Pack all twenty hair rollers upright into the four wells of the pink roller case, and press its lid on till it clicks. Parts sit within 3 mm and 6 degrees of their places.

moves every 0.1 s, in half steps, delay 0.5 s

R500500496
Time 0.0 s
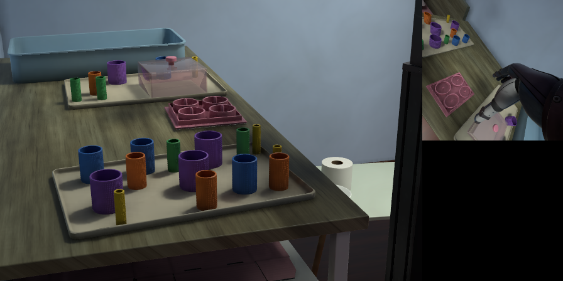C520 R504538636500600500416500446081t513490603i518589604m503590605r489590602l476588586e575464678

hold
Ri501500500r500491501l500498501
Rm501500500r500464495l502480506
Ri502500500m502500500r502447473l505455497
Rr502458456l506449473
Rr502481463l503469461
Rl501491471
Rl500500487
Rr500501496l501500495
R502502498
R502512498r500500498e500512500
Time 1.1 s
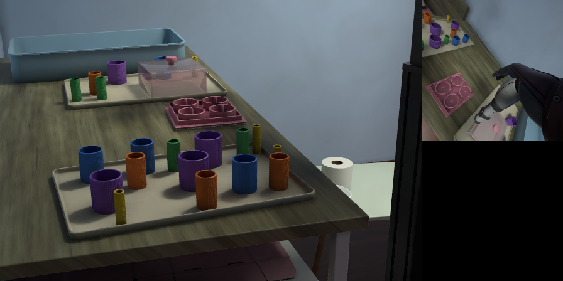C520 R504538636500600500416500446081t513490603i520589604m505590605r491536576l481542582e575464678

R500524496e500526500
R500534496e500538500
R500542496e498544500
R500552496e494546501
R500552496e494544501
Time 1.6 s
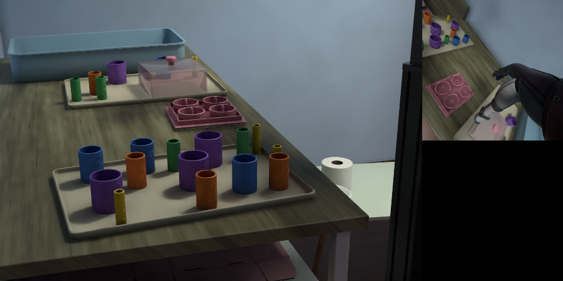C520 R504538636500600500416500446081t513489603i520589604m505590605r491534556l482532550e575464678

R500546498e496542500
R502536498e500538500
R502532496e500536500
R500534496e500536500
R500538496e498540498
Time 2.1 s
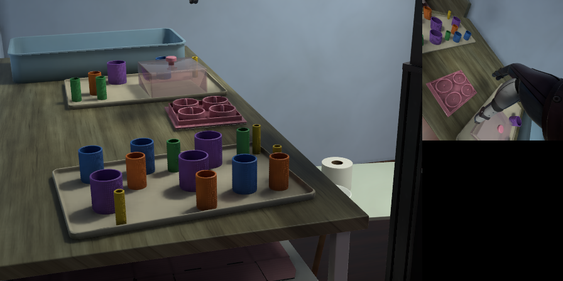C520 R504549636500600500416500446081t513489603i520589604m505590605r492533556l482532550e574475678

R500542496e500544500
R500544498e500544500
R502544498e500544500
R502546498e498546500
R500540496e498542500
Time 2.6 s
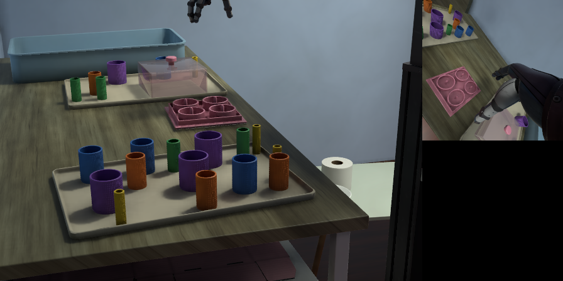C520 R504558636500600500416500446081t513489603i520589604m505590605r492533556l482532550e574483678

R500538496e498540500
R500536496e500538500
R500538496e500540500
R500540498e500542500
R502538498e502540500
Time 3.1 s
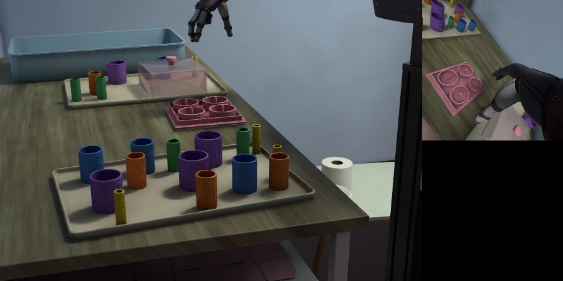C520 R504570636500600500416500446081t513489603i520589604m505590605r492533556l482532550e574495678

R502530498e504538500
R500518496e502528500
hold
hold
hold
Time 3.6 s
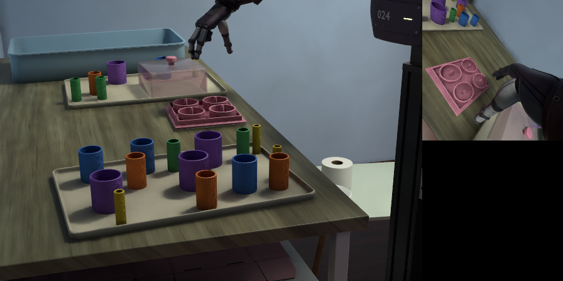C520 R504581636500600500416500446081t513489603i520589604m505590605r492533556l482532550e574506678

hold
hold
B501500493
B503499478
B504498460
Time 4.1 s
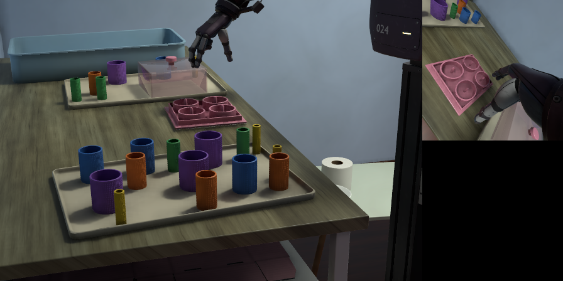C520 R504585636500600500416500446081t513489603i520589604m505590605r492533556l482532550e575511678

B506498446
B507498438
B507498437
B507498441
B506498450
B504498465
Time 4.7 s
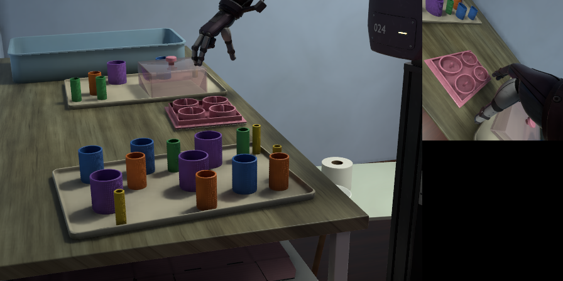C520 R508585645500600500411500454081t513489603i520589604m505590605r492533556l482532550e584511682

B501499484
hold
hold
hold
hold
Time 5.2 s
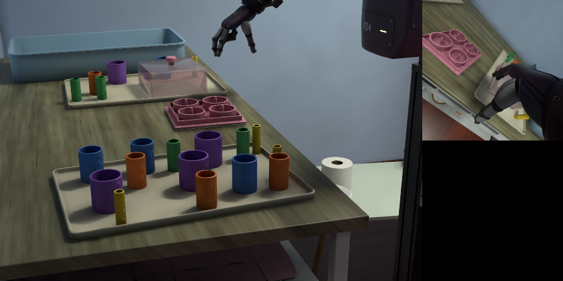C520 R521585666500600500404500474081t513489603i520589604m505590605r492533556l482532550e602511686

hold
R478498505500506500500t500509501i500488501m500491500
R453498517500512500500t500512501i500485501m500488500
R426506536500518500500t500514501i500487500m500488500
R408510553502524499500t500512500i500489500m500488500
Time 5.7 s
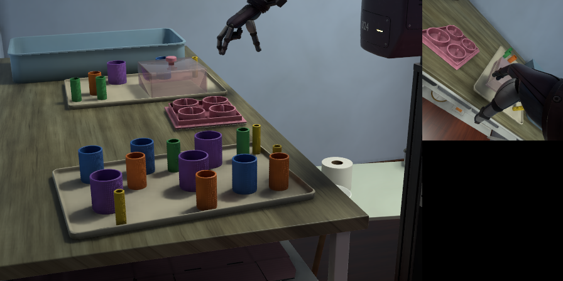C520 R522585668500600500403500475081t513489603i520589604m505590605r492533556l482532550e603511686

R405512572502528499500t500512500i500489500m500488500
R414512585501532502500t500511500i500495500m500488500
R431510599501532502500t500504500i500495500m500495500
R448510607503530501500t500503500m500496500
R465510602503526501500t500502500
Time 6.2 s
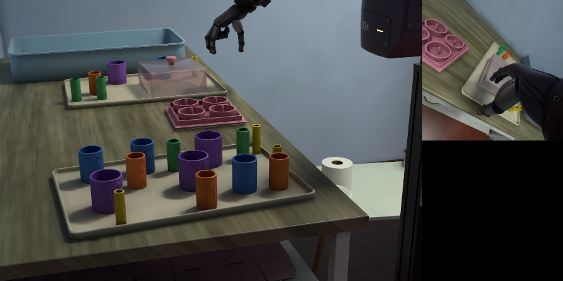C520 R508586675500600499401500487056t513505605i520572605m505575605r492533556l482532550e592515689

R481510590503522501500t501514498i499493499m500492498r500501498l500501499
R490512566503516501500t500505499i500497499m500497499r500501500l500501500
R497514541503510501500t500498500i500502500m500501500
R499510518m500504501r500500501l500500501
hold
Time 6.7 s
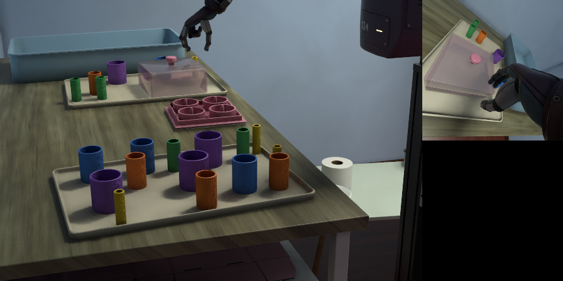C520 R492589698500600499401501511038t513514605i520563605m505564605r492533556l482532550e579522689

R502500499
hold
hold
hold
hold
